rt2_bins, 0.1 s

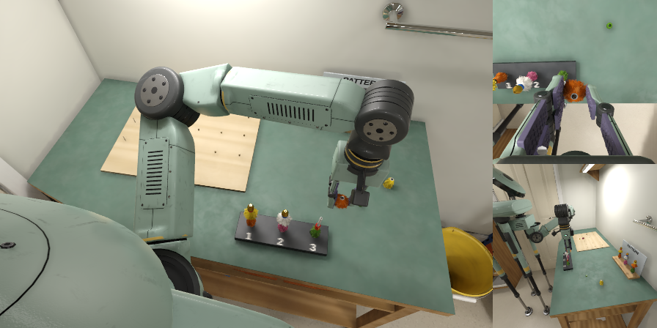R 511 -266 189, 1 -1 -100, 0 -100 1, 29. Base. Camera 178 -151 738, 56 15 -82, 22 -97 -2

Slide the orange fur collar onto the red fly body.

0 124 134 128 128 128 128 255 128 128 128
